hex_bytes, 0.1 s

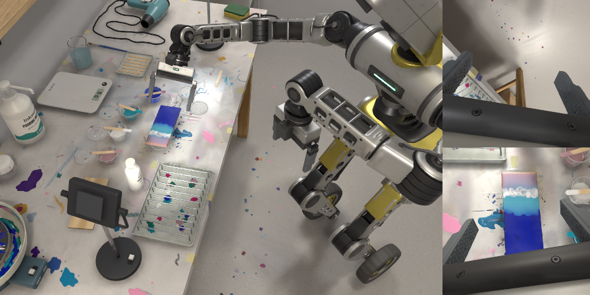R -166 916 931, -23 75 -62, -97 -23 8, 110. L 170 809 655, 0 100 0, 52 0 -85, 110. Camera 1029, 0 77 64, 100 1 0

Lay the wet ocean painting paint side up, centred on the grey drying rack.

7E783B8CC88E7428EE000800800800800800800000
